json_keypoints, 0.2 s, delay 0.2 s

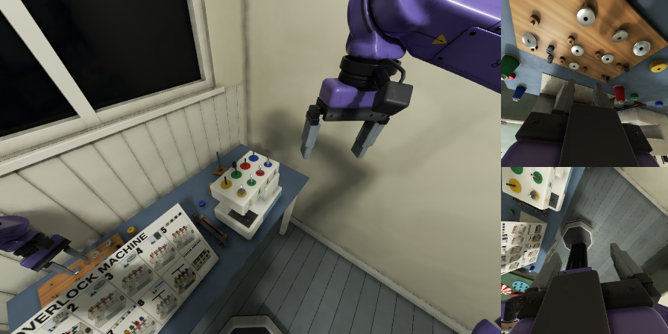R 389 -169 1267, 0 0 -100, 0 -100 0, 94. L 339 592 825, -16 -45 -88, 93 -36 2, 37. Base. Camera 133 -2 1465, 73 -2 -68, -3 -100 0
{"right": {"points": [389.1, -169.3, 1387.2, 389.2, -112.1, 1267.3, 389.3, -226.1, 1267.1]}, "left": {"points": [357.8, 645.7, 930.8, 365.5, 581.4, 825.9, 312.8, 601.8, 824.8]}, "base": [0.0, 0.0, 0.000]}

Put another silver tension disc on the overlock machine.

{"right": {"points": [389.1, -169.4, 1387.2, 389.2, -112.3, 1267.3, 389.3, -226.3, 1267.2]}, "left": {"points": [273.1, 716.3, 886.4, 279.7, 643.9, 786.9, 226.6, 663.1, 785.4]}}
